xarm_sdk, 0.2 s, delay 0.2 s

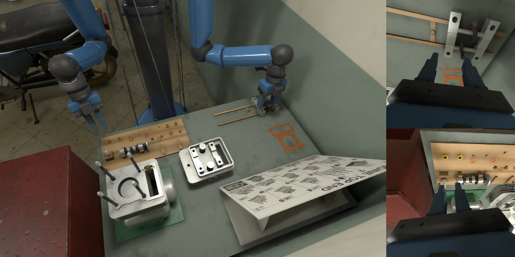R 367 -197 118, 39 16 -91, -38 92 0, 21. L 307 470 65, 14 3 -99, -17 99 0, 52. Base. Camera 803 72 714, -54 9 -84, 15 99 1
right.set_servo_cartesian([367.1, -197.3, 118.4, 179.8, 24.8, -157.5])
right.set_gripper_position(188)
left.set_servo_cartesian([307.1, 469.8, 64.7, 180.0, 8.2, -170.2])
left.set_gripper_position(472)
base.move(0.0, 0.0, 0.0)

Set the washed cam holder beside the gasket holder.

right.set_servo_cartesian([367.1, -197.2, 118.5, 179.8, 24.8, -157.5])
left.set_servo_cartesian([269.2, 492.5, 62.7, 179.7, 7.8, -170.2])
left.set_gripper_position(846)
base.move(-0.1, -0.1, 0.0)
